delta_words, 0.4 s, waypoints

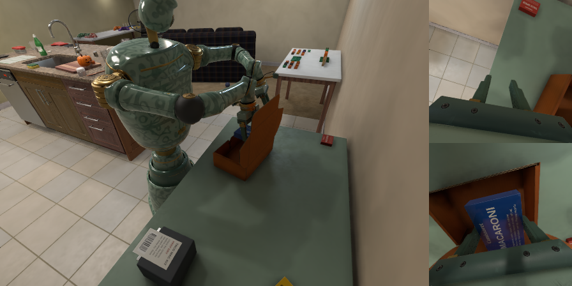R 136 518 746, 13 99 -12, 62 1 78, 84. L 262 506 990, 40 91 -14, -34 1 -94, 40. Base. Camera 638, -3 60 80, 100 5 0

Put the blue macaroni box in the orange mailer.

R right 8 down 3 away 8 ccw 1 close 2 L right 0 tipaway 0 B500500500
